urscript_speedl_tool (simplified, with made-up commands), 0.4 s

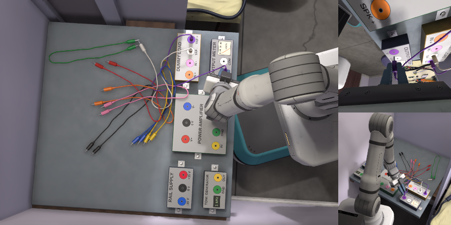R 175 1336 262, 18 78 61, -96 0 28, 11. Base. Camera 1427, -1 100 10, 100 1 0

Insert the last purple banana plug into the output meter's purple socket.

speedl(in_tool([0.003, 0.000, 0.003, 0.00, 0.00, 0.00]), a=5)
rq_move(255)
set_base([0.000, 0.000, 0.000])
